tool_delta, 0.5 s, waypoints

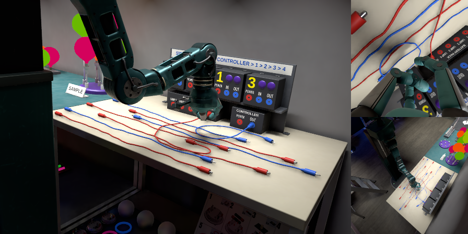R 127 304 993, 20 78 60, 12 -63 77, 32, tips 0 30 107, 19 11 152, -19 11 152. Base. Camera 367, 2 29 96, 100 -8 0

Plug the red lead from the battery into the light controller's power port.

R516463486502542450499t500500500i500500500m500500500 B500500500
